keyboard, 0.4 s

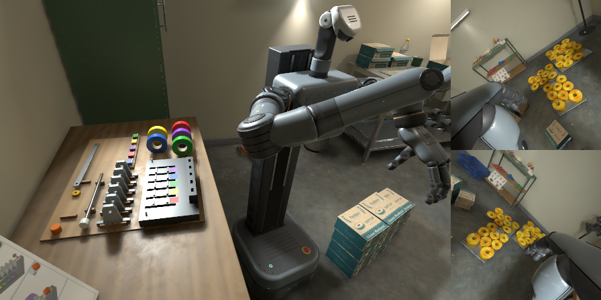R 470 398 472, 0 100 0, 41 0 -91, 96, tips 17 -13 122, 29 106 124, 6 107 125, -18 107 121. L 854 348 665, 0 100 0, -41 0 91, 96, tips 17 13 122, 29 -106 123, 6 -107 125, -18 -107 121. Base. Camera 673, 1 56 83, 100 -2 0

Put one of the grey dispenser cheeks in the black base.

B 22 -2 -11.6
